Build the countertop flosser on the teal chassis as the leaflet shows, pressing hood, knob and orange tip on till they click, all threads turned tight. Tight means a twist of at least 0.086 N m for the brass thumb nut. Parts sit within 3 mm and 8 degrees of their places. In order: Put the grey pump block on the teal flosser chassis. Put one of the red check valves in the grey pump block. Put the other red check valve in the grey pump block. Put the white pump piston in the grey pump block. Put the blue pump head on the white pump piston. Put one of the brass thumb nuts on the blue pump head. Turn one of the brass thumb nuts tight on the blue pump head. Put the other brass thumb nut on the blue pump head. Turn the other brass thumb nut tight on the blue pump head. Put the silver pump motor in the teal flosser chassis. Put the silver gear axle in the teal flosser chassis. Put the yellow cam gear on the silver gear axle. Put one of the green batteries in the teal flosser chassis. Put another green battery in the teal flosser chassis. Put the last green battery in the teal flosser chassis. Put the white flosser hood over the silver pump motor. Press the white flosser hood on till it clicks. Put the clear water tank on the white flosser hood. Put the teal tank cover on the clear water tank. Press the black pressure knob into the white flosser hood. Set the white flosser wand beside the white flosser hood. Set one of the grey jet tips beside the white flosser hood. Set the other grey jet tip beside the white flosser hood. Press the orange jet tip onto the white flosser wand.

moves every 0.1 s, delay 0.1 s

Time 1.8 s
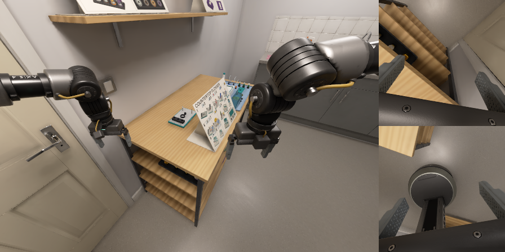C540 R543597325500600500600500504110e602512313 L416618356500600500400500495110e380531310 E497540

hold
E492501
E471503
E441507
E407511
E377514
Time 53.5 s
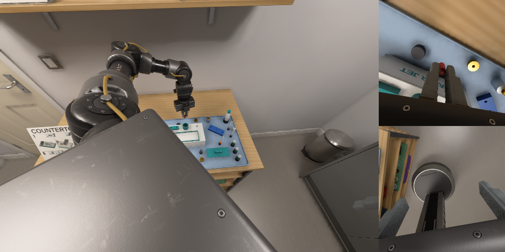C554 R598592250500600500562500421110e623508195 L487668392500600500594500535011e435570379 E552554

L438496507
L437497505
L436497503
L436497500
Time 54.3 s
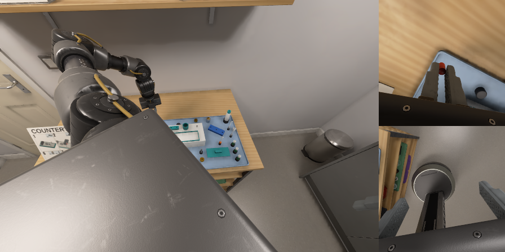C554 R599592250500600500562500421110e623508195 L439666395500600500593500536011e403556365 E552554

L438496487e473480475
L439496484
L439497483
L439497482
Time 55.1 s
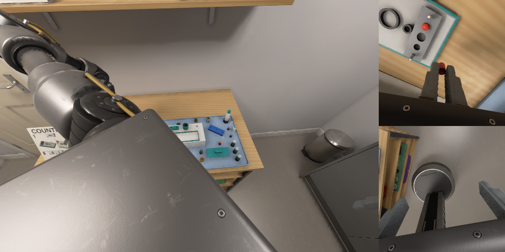C554 R598592250500600500562500421110e623508195 L392664383500600500593500537011e387542348 E552554

L480511494
L494508498
L499504500
hold
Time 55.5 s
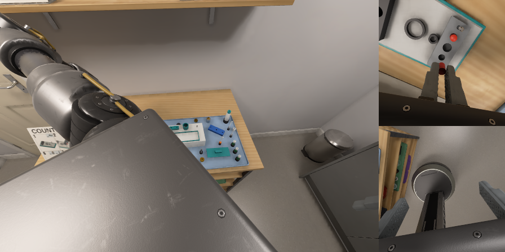C554 R599592250500600500562500421110e623508195 L383668381500600500593500537011e386544347 E552554

hold
hold
L500507500
L500514500
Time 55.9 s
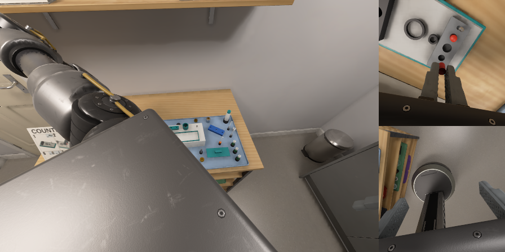C554 R598592250500600500562500421110e623508195 L383668381500600500593500537011e386544347 E552554

L500519500
L499518500
L500514500
L500510500
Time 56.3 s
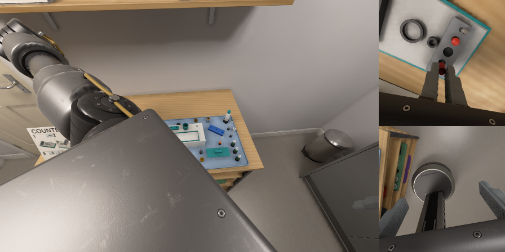C554 R598592250500600500562500421110e623508195 L383674381500600500593500537011e388548350 E552554

L500509500
L500508499
L501506500
hold
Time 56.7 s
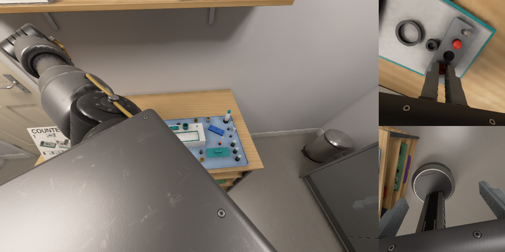C554 R598592250500600500562500421110e623508195 L383678381500600500593500537011e390551353 E552554

hold
hold
L499500500500500500512
hold
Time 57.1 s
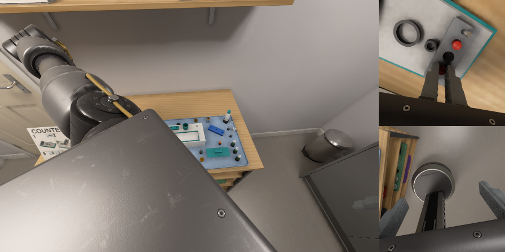C554 R598592250500600500562500421110e623508195 L383678381500600500593500537011e390551353 E552554

hold
hold
L500498499
L500489499
L500477499
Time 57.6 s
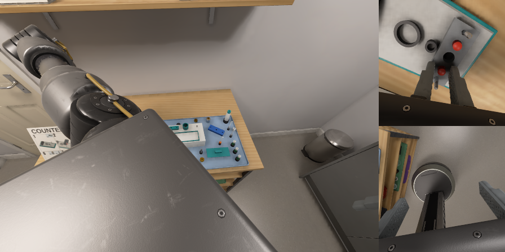C554 R598592250500600500562500421110e623508195 L383678381500600500593500537023e390551353 E552554

L501464500
L503458499500500500504
L513461499500499500500
L525471499
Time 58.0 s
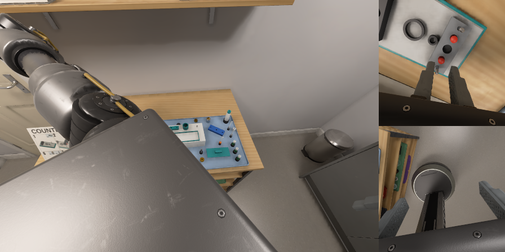C554 R599592250500600500562500421110e623508195 L383667381500600500593500537023e386543347 E552554

L541484500499498500500
L552493500499497500500
L560498500500496500500
L562499499500495500500
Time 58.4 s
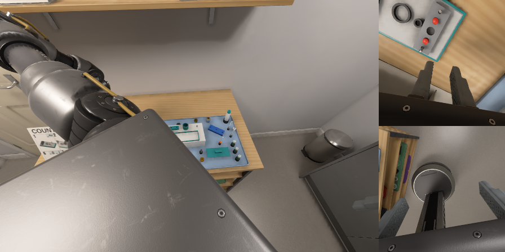C554 R598592250500600500562500421110e623508195 L396659381500600500592500539027e385538346 E552554

L563499498500495500500
L564498498500495500500
L563498499500495500500
L563498499499495499500
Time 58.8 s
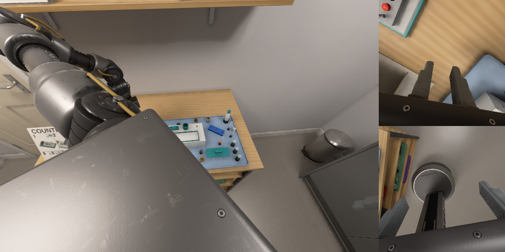C554 R598592250500600500562500421110e623508195 L420658380500600500589500545027e390542352 E552554

L562499499499495499500
L563499499500495500500
L562499499500494500500
L563498499500494500500
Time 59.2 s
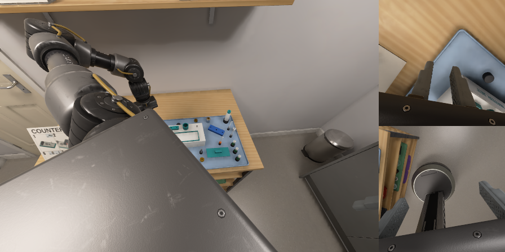C554 R598592250500600500562500421110e623508195 L443658379500600500586500551027e398551361 E552554

L562498499500495500500
L563498499500495500500
L563498499500495500500e549524525
L562498499500495500500e553521523
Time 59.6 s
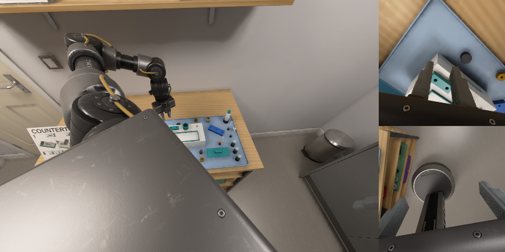C554 R598592250500600500562500421110e623508195 L467657379500600500582500557027e413562371 E552554

L563498498500495500500e559514522
L563499498500495500500e562507520
L563498498500494500500e563499517
L562498499500494500500e564492514
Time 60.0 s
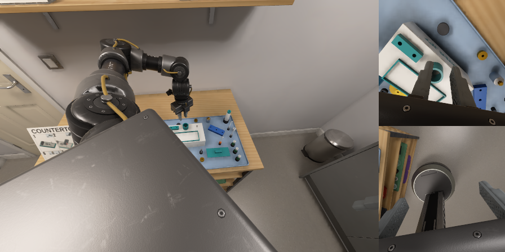C554 R598592250500600500562500421110e623508195 L490656378500600500578500563027e434568379 E552554

L562498499500495500500e566488510
L562498499500495500500e566486506
L561498499500495500500e563491501
L562498499500495500500e565492497
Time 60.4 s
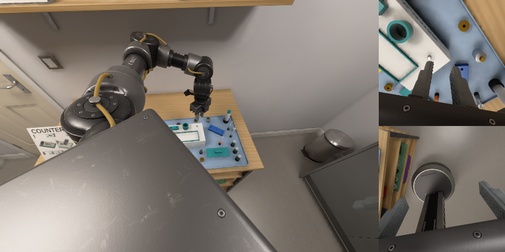C554 R598592250500600500562500421110e623508195 L514656378500600500573500568027e458564383 E552554

L562498498500495500500e562496492
L563497499501495500500e562498488
L563498498501494499500e559500484
L561500498500495500500e562497480
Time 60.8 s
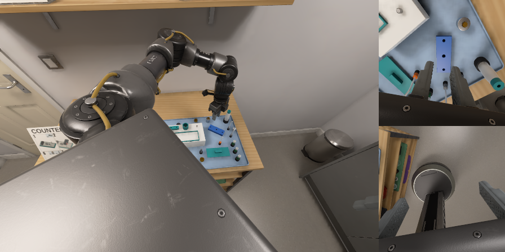C554 R599592250500600500562500421110e623508195 L537655378500600500568501573027e482562381 E552554

L560499499500496499500e560493477
L556503499501497500500
L543511500
L529522499
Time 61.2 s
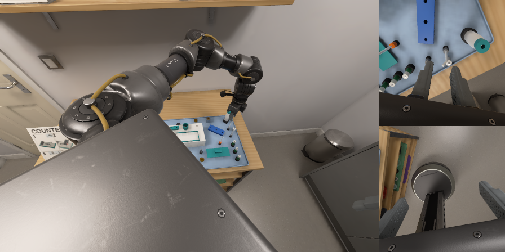C554 R598592250500600500562500421110e623508195 L560655377500600500564500577027e505561372 E552554

L513536500
L504545500500500499500
L499541501
L499529501
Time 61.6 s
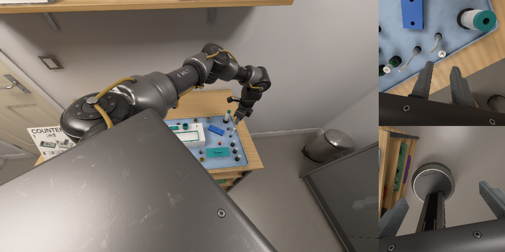C554 R598592250500600500562500421110e623508195 L568666377499600500564500577027e515569365 E552554

L500514500
hold
hold
hold
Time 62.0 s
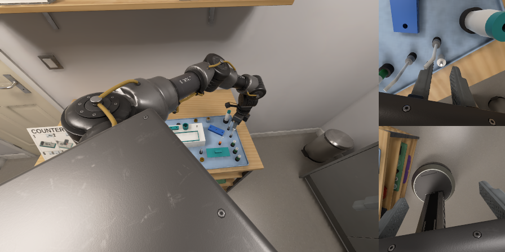C554 R598592250500600500562500421110e623508195 L568674377500600500564500577027e516575362 E552554

hold
L500509500
L500518500
L500523499
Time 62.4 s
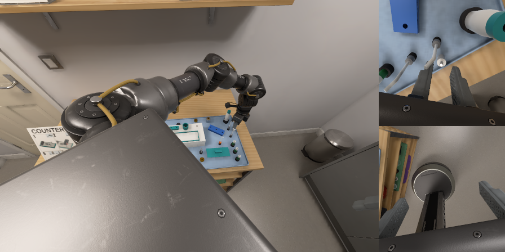C554 R598592250500600500562500421110e623508195 L568675377500600500563500577027e516575362 E552554

L500519500
L500512500
hold
hold
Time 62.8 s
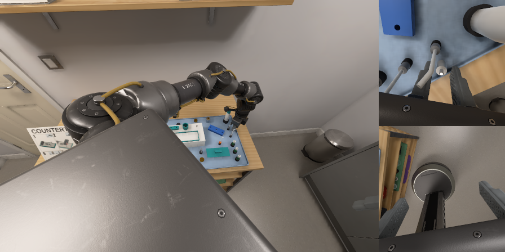C554 R598592250500600500562500421110e623508195 L568682377500600500564500577027e518581359 E552554

L499499500500500500483
hold
L500500500
hold
